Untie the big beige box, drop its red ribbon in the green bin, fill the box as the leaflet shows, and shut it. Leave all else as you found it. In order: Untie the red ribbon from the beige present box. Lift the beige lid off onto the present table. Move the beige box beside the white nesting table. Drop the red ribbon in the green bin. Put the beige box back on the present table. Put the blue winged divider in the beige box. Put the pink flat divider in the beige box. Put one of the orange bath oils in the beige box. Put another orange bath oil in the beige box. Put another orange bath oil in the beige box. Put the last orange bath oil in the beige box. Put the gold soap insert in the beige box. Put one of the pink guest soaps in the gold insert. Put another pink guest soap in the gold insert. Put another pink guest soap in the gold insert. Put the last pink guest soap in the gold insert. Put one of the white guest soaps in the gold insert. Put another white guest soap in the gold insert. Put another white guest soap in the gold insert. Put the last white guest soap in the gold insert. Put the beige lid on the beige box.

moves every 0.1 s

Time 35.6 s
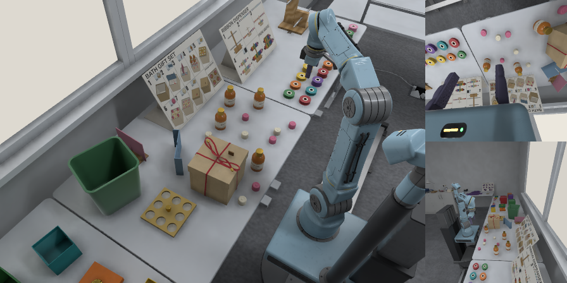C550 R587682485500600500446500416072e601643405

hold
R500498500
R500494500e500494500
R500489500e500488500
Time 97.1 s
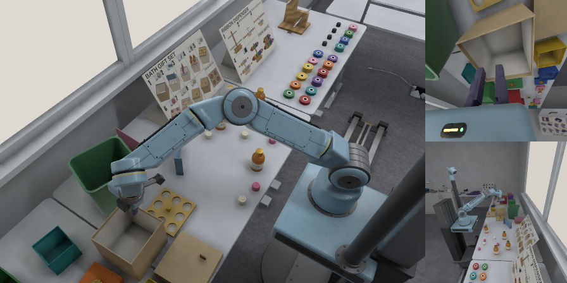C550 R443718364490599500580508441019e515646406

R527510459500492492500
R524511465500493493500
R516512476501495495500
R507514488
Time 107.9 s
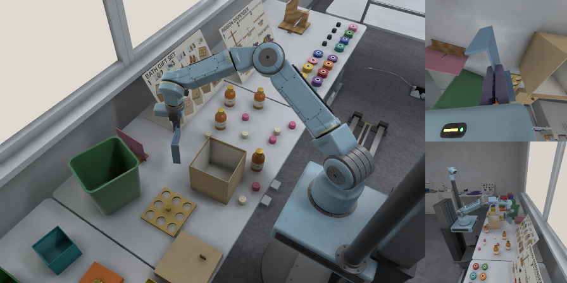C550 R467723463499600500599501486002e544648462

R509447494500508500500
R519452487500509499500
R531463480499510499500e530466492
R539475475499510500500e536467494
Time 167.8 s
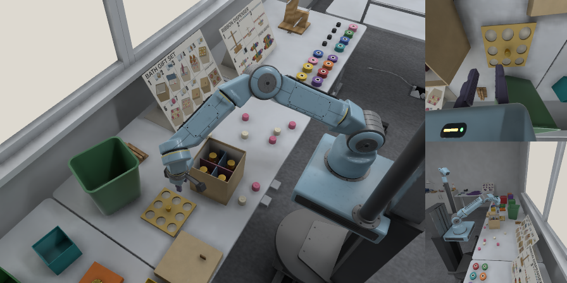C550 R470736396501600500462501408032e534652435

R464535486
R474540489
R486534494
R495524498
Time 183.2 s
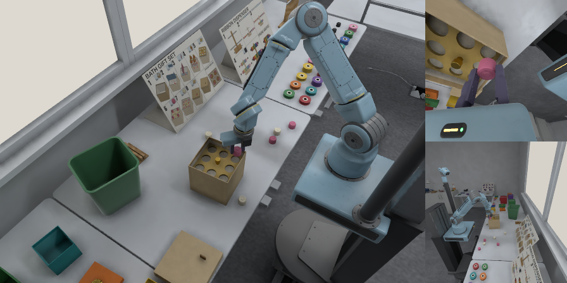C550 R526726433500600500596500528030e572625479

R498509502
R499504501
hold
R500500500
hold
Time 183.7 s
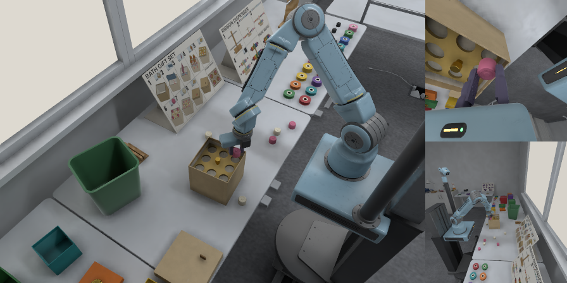C550 R526728434500600500596500528030e571626480

hold
R499503500
R499507500e495507503
R499512500
R500515501
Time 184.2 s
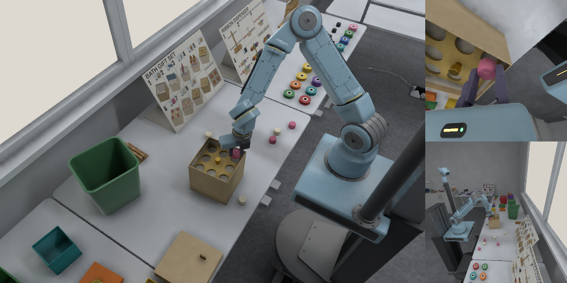C550 R526730434500600500596500528030e569629481

R500514500
R500511500
R500508500
R500507500
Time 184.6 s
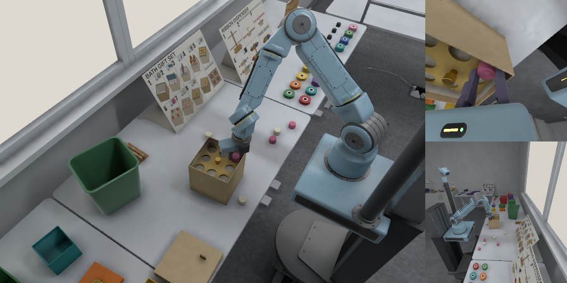C550 R526736434500600500596500528030e566631481

hold
hold
hold
hold
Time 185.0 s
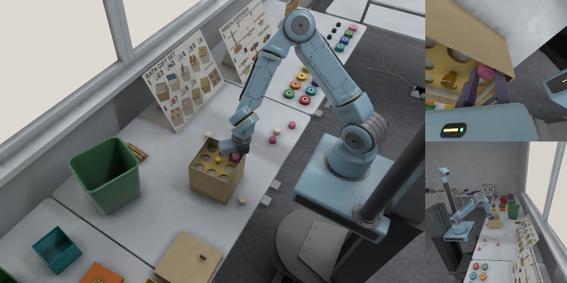C550 R526737434500600500596500528030e565632481

R500501500500500500510
R500501500500500500504
hold
hold
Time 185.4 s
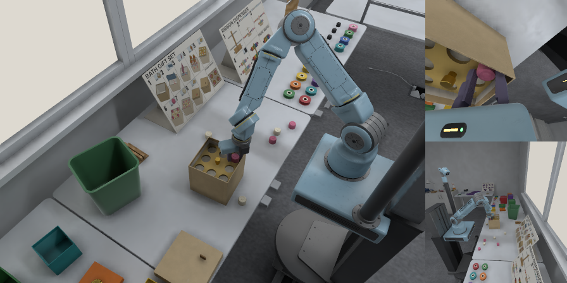C550 R526737434500600500596500528034e565632481

R500498500
R501492501
R501483501
R501469500
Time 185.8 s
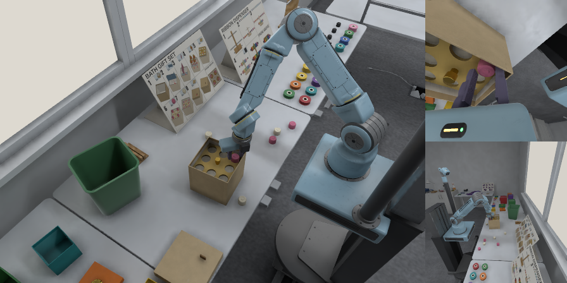C550 R526734434499600500596501528034e568630481

R502458501500500499511e526478498
R509461508500502499500e531479502
R516472515500506500500e534481504
R522493522500512500500e529487507
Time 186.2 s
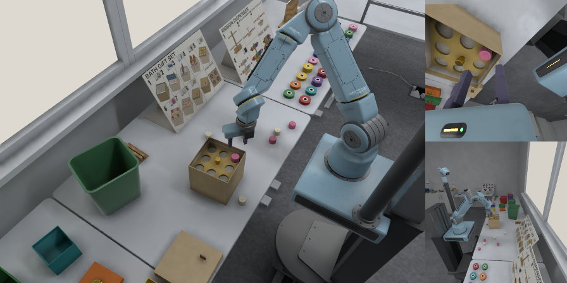C550 R529718437500600500597501525045e581620481

R526512526500516500500e522494509
R529524530500518500500e518498511
R532528531500518499500e516500512
R534528532500518500500e516501512
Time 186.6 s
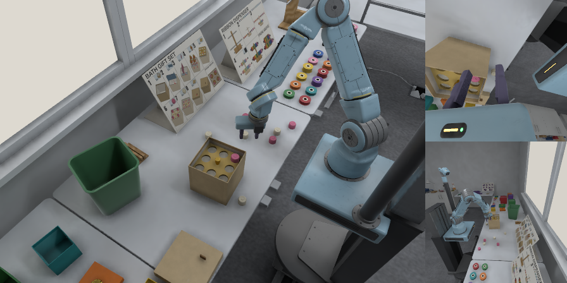C550 R542726450500600500600500499045e589619485

R533528533500518500500
R534529533500518500500
R533529532500518500500
R533528532500518500500e511510517
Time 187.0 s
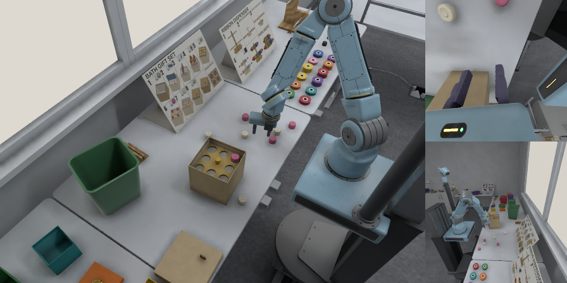C550 R556739464500600500596500472045e595621491

R533528533501518500500e513514522
R531526530501517500500
R526524526500515500500
R516521516500509500500
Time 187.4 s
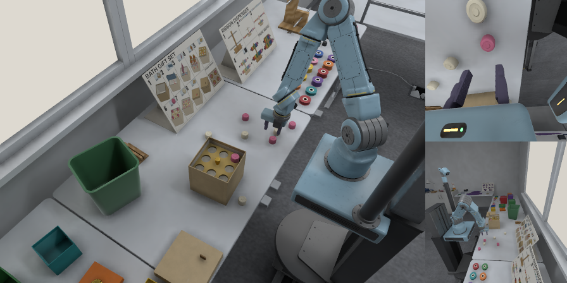C550 R570750476500600500586500449045e601628501

R507518507
R502511502
hold
hold
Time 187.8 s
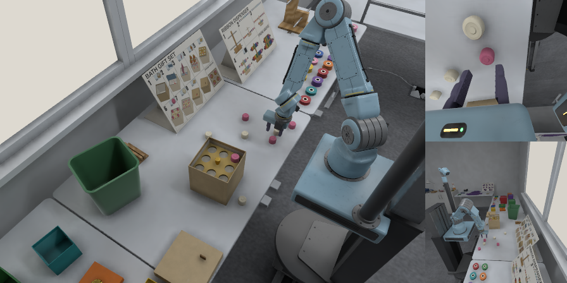C550 R572755478500600500584500446045e601633505

hold
hold
R500505499
R499511499
R499517500
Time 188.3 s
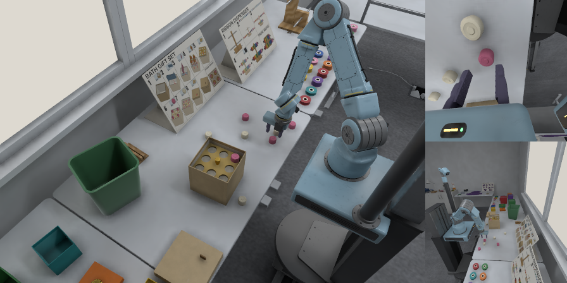C550 R571758478500600500584500446045e599635507

R499520500
R499518500
R499513501
R498508501
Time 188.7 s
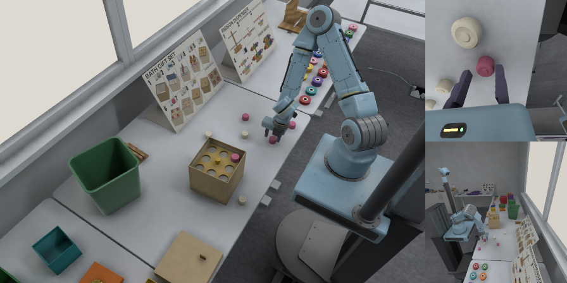C550 R571765478500600500584500446045e597644512

R497505502
hold
hold
R500500500500500500460
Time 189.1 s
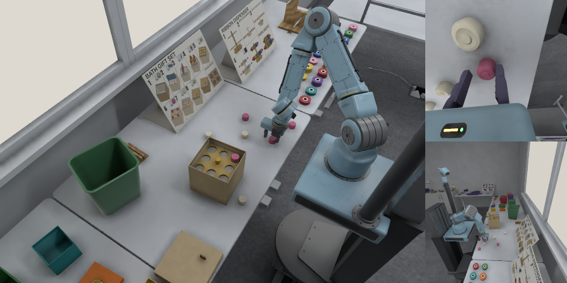C550 R570766479500600500584500446045e596646513

R500500500500500500460
R500500500500500500460
R500500500500500500463
hold
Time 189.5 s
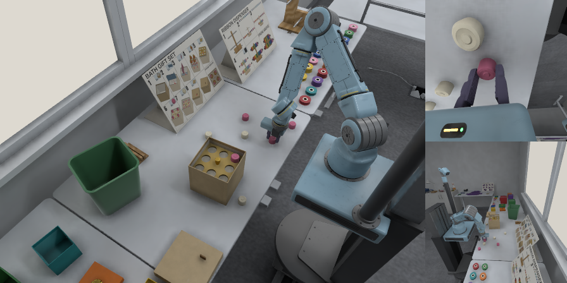C550 R570766479500600500584500446031e596646513

hold
hold
hold
R500491500
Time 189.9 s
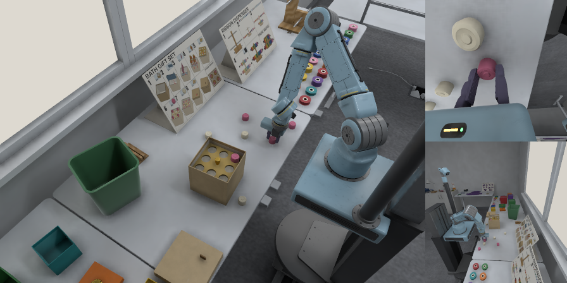C550 R570766479500600500584500446030e596646513

R500480499
R499466497
R496455494e512450464
R489452486500501500500e510452460
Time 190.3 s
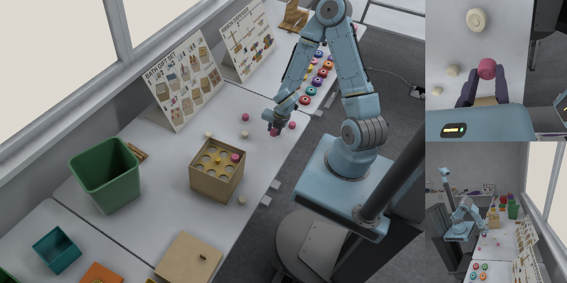C550 R569750477500600500584501446030e600630502

R483458478500503500500e504463464
R475468471499509500500e495477471
R471475465499514500500e486486476
R468480461500514500500e479492479
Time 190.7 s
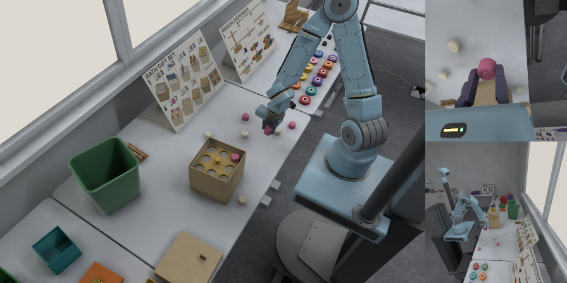C550 R558736464500600500575501434030e598618489

R467482460500512500500
R466483459499512500500
R466483458499512500500
R466483459500512500500
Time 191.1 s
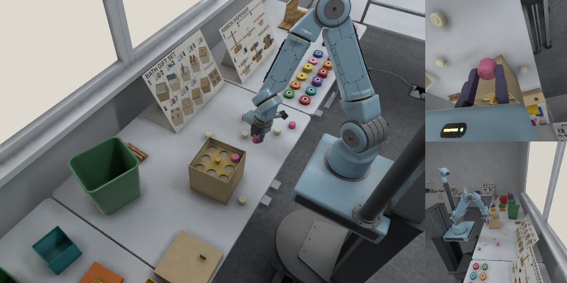C550 R543729446500600500562500422030e587616479

R466483459500511500500e475502481
R466483459499511500500e475503482
R467483460499512500500e475503479
R466483459500512500500e475504477
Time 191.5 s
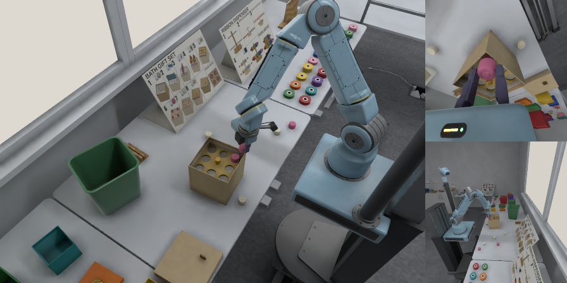C550 R528721428500600500547500412030e576617470

R467484460500512501500e476505476
R469487463500513501500e477506477
R472493466500514500500
R477510472500509500500
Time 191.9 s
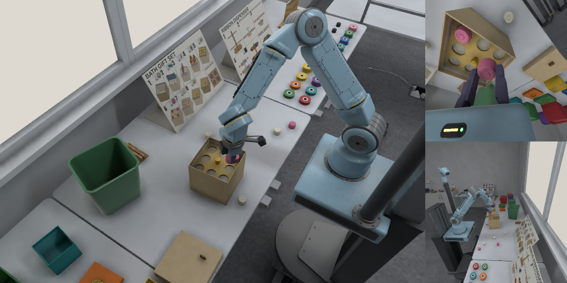C550 R515717412500600500529500404030e565619460

R481526478
R489528487
R496521496
R500511500
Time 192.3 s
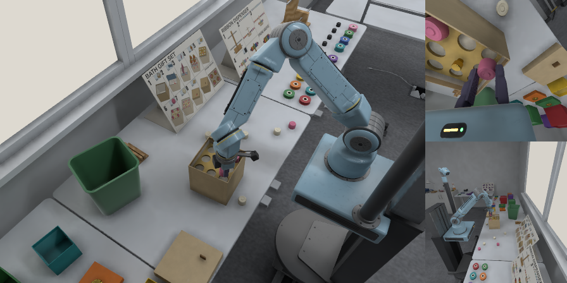C550 R511728408500600501529500404030e556627455

hold
R500501500
hold
hold
R500503500
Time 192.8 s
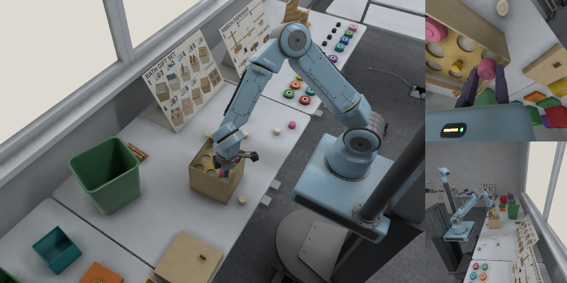C550 R511728408500600500529500404030e555627455

R500507500
R500512500
R500515500
R500514500
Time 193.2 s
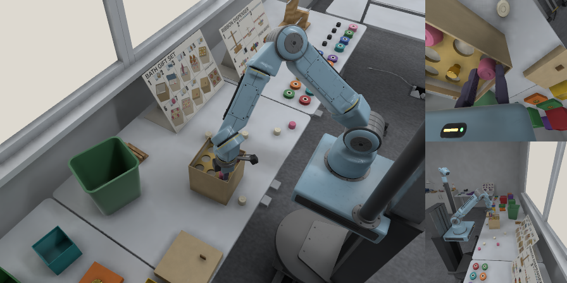C550 R511733408500600500529500404030e553629455

R500511500
R500509501
R500507500
Re498504503
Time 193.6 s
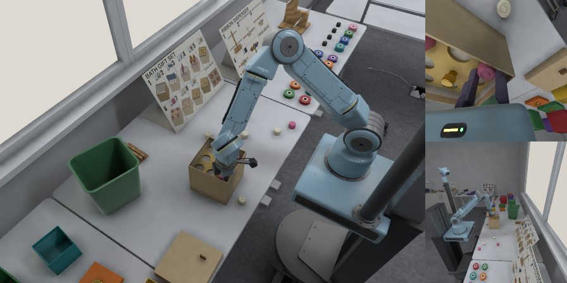C550 R511737408500600500529500404030e551632454

hold
hold
hold
R500501500499500500510
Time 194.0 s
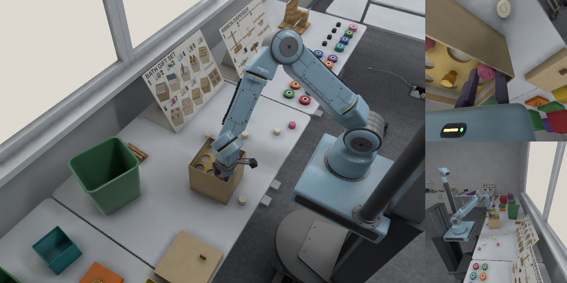C550 R511737408500600501529501404030e550632455

R500501500499500500504
R500500500
R500493500
R501483500
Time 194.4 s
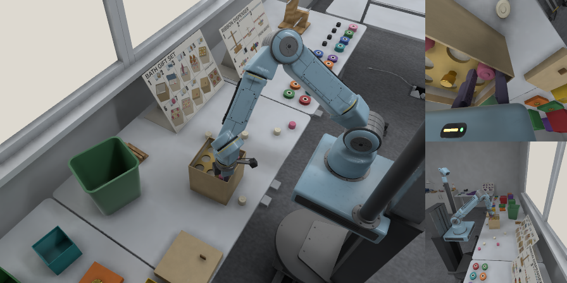C550 R511737408500600500529500404034e551632456

R501468502
R502459506500501500511
R505469520500505500500
R508486535500509500500
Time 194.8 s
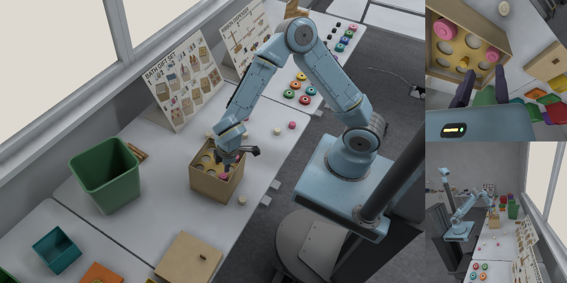C550 R513722411499600500526500403043e560623458

R511501546500511499500e520493525
R512509550500512499500e518498527
R512513552500512500500e518499526
R512513552500512500500e517499524
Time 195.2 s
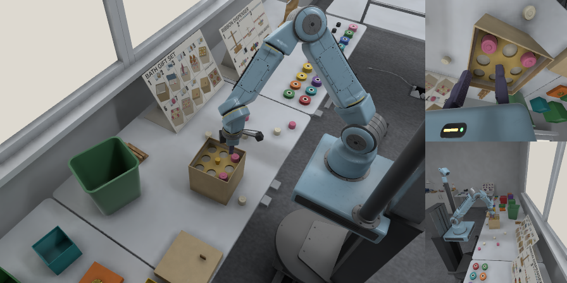C550 R517725433500600500508500400045e569621469

R513513552500512500500e517500523
R512513551500512500500e517502523
R512513552501512500500e517503523
R512512552501512500500
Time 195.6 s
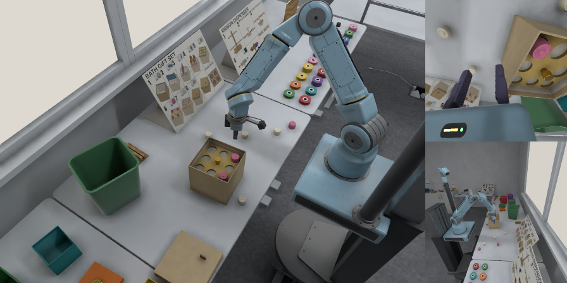C550 R523730455500600500490500400045e576622479

R513512552500512500500
R513512552500512500500
R512513552500512500500
R512513551500513500500e515511524
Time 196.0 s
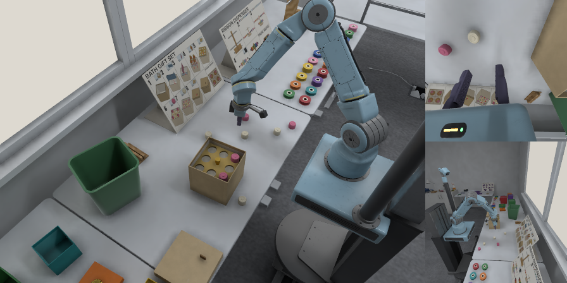C550 R528736478500600500472500404045e583625488

R512512551500513500500e515512524
R513512551501512500500e514512522
R512513549501513500500
R510514543500513500500
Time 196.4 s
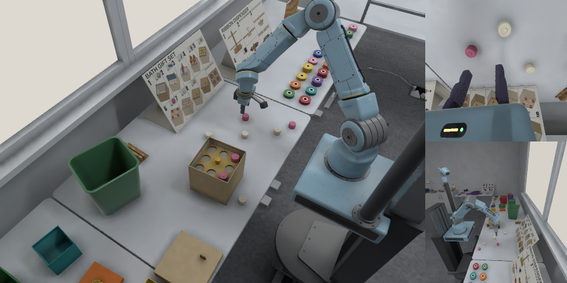C550 R534742500500600500454500411045e589630498

R508522535500509500500
R506530527500504500500
R504529515
R502521506
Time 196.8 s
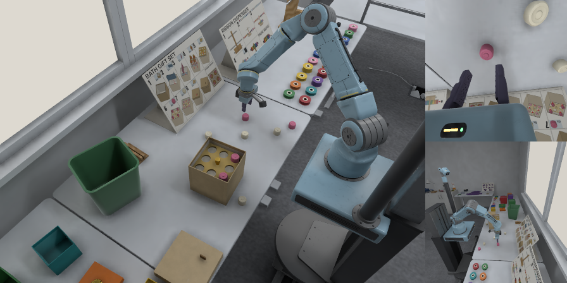C550 R537753512500600499446500416045e589639506

R500511500
hold
R500500500
hold
hold
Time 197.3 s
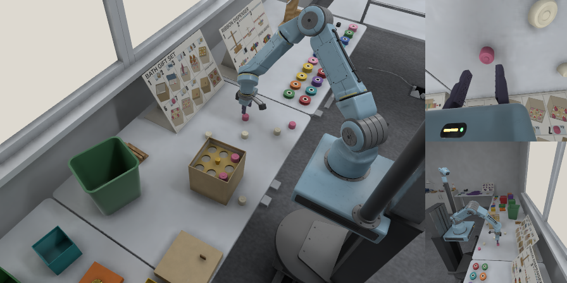C550 R537755512500600500447500415045e588640506

hold
R500505500
R500511500
R500518500
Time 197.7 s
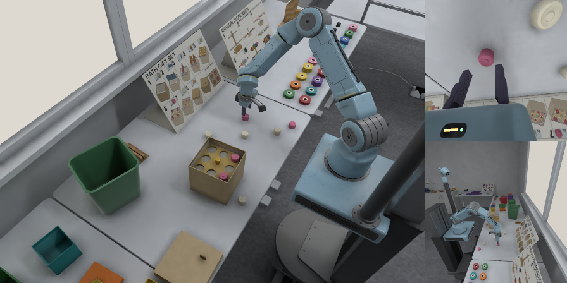C550 R537758512500600500447500415045e587642507

R500521500
R500519501e494513505
R501513501e497510505
R502508502e499506503
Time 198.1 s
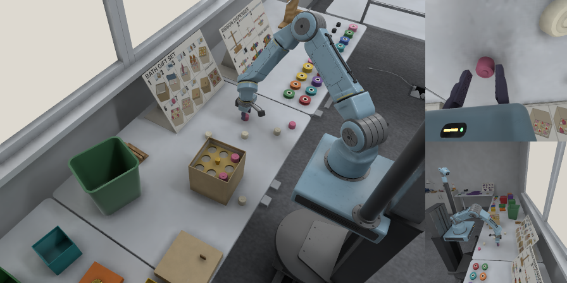C550 R537766512500600500447500415045e584647509

R502505503e500503502
Re500502501
hold
R500500500500500500460
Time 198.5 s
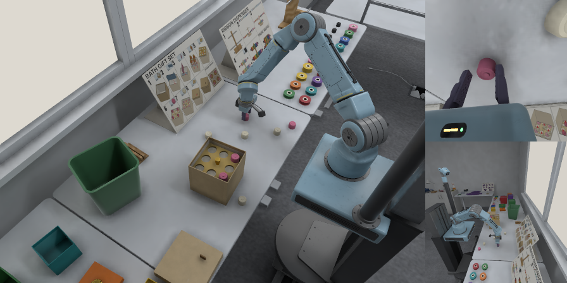C550 R538767513500600500447500415045e584648509

R500500500500500500460
R500500500500500500460
R500500500500500500464
hold
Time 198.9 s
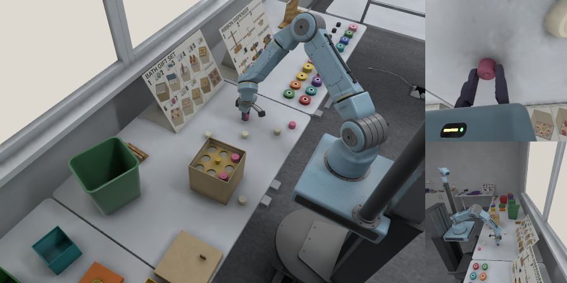C550 R538767513500600500447500415031e584648509

hold
hold
hold
R500492500
R499481498
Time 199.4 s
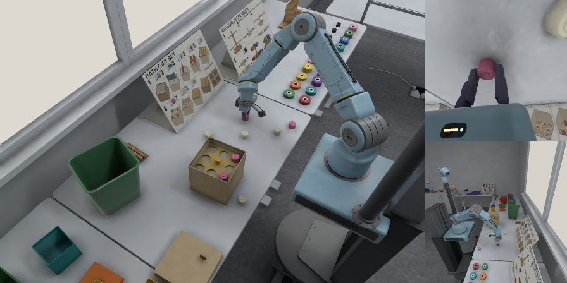C550 R537766513500600500447500415030e584647509

R497468494
R493459488500501500500
R488460479500504500500e504473482
R483467470500508500500e496478479
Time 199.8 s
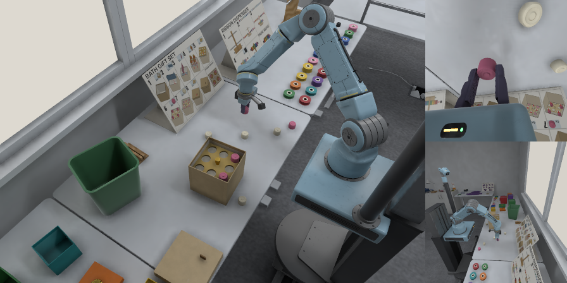C550 R535750508500600500444500417030e587636503

R478475462500510500500e487482476
R476479457500510500500
R475482455500510500500
R474483456499510500500
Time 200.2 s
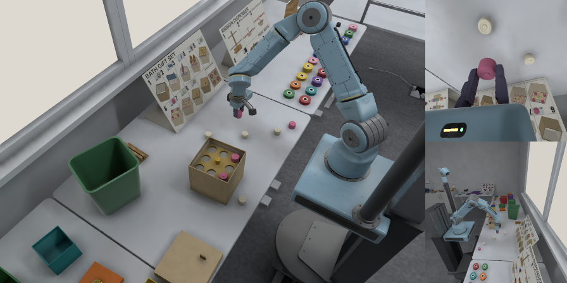C550 R524740490500600501432500426030e580629491

R474482456499510500500
R475482456500510500500e482493476
R474482455500510500500
R474483456500510500500
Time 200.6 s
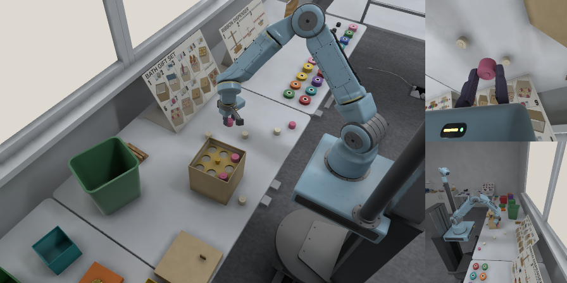C550 R513732471500600500422500438030e572625480

R474483456499510500500
R474482455499510500500
R475482456500510500500
R475483456500510500500e484500474
